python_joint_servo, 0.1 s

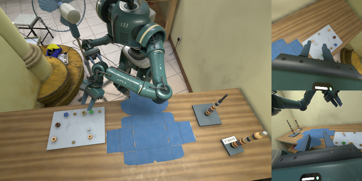R joints -12 13 -8 128 -87 70 -65, 302 -17 244, 11 99 1, 99 -11 1, 42. L joints 72 57 -61 118 52 -89 -118, 525 271 315, 62 11 -77, 17 -99 0, 39. Torso joints 463. Base. Camera 550 677 967, -35 -41 -84, -77 63 1
right.servo_j([-0.207, 0.232, -0.141, 2.239, -1.512, 1.214, -1.134])
right.gripper.move(0.042)
left.servo_j([1.255, 1.002, -1.062, 2.060, 0.906, -1.561, -2.053])
left.gripper.move(0.039)
torso.move(0.463)
base.move(0.000, 0.000, 0.000)

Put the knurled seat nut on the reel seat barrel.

right.servo_j([-0.207, 0.231, -0.142, 2.240, -1.513, 1.213, -1.133])
left.servo_j([1.231, 0.974, -1.083, 2.051, 0.872, -1.550, -2.028])
base.move(0.001, 0.000, -0.002)
